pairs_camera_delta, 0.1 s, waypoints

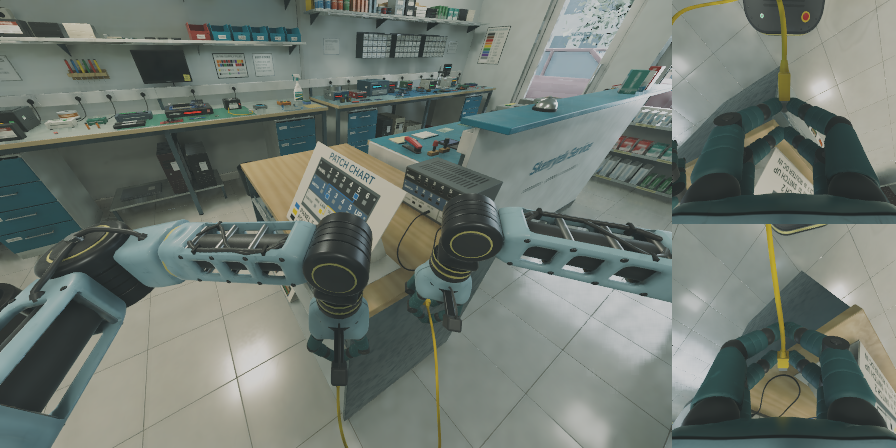R 177 165 447, 2 73 68, -98 -12 16, 0, tips 19 -4 129, 19 5 130, -19 10 130, -19 -13 131. L 4 200 386, 0 77 64, -100 -1 1, 1, tips 19 9 130, 19 -8 130, -19 -5 130, -19 5 130. Base. Camera 1352, 0 -80 -60

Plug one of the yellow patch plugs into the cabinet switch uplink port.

R: position x=+0 y=+0 z=+0 rotation rx=+0.3 ry=-0.4 rz=+0.3 thumb thumb_x=+0 thumb_y=+28 thumb_z=-21 index index_x=+0 index_y=-41 index_z=-39 middle middle_x=+0 middle_y=-43 middle_z=-39 ring ring_x=+0 ring_y=+46 ring_z=-39 | L: position x=+0 y=+0 z=+0 rotation rx=+0.0 ry=+0.0 rz=+0.0 grip=-1 thumb thumb_x=+0 thumb_y=-22 thumb_z=-13 index index_x=+0 index_y=+32 index_z=-23 middle middle_x=+0 middle_y=+31 middle_z=-23 ring ring_x=+0 ring_y=-31 ring_z=-23 | base forward=+1 left=-7 turn_left=+0.6
